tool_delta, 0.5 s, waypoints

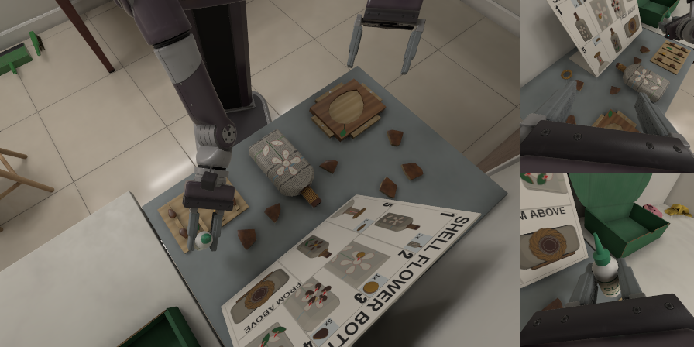R -126 563 87, -13 39 -91, -93 -37 -2, 34. L 231 430 422, -18 60 -78, -92 16 35, 94. Base. Camera 675, -2 92 39, 100 2 0

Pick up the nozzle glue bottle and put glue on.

R463513544492500549490 L500500500 B500500500
